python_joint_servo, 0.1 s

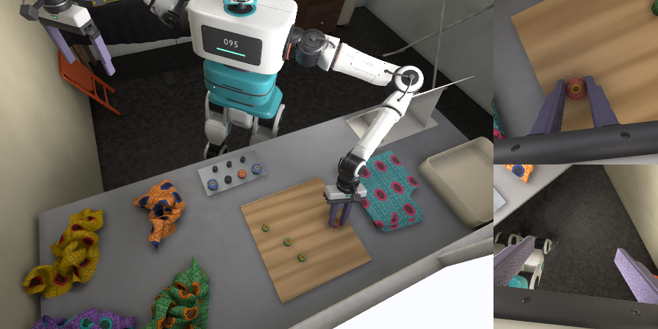R joints -12 131 32 96 -49 98 -155, 385 -356 424, 0 0 -100, 0 -100 0, 128. L joints 66 88 -96 105 -123 46 59, 426 528 27, 37 18 -91, 43 -90 0, 32. Torso joints 383. Base. Camera 858 283 954, -50 -14 -85, -34 94 5
right.servo_j([-0.217, 2.281, 0.556, 1.681, -0.847, 1.708, -2.697])
right.gripper.move(0.128)
left.servo_j([1.153, 1.529, -1.682, 1.825, -2.147, 0.806, 1.035])
left.gripper.move(0.032)
torso.move(0.383)
base.move(0.000, 0.000, 0.000)

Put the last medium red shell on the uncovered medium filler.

right.servo_j([-0.215, 2.280, 0.556, 1.682, -0.848, 1.709, -2.697])
left.servo_j([1.173, 1.556, -1.656, 1.855, -2.119, 0.846, 1.007])
left.gripper.move(0.031)
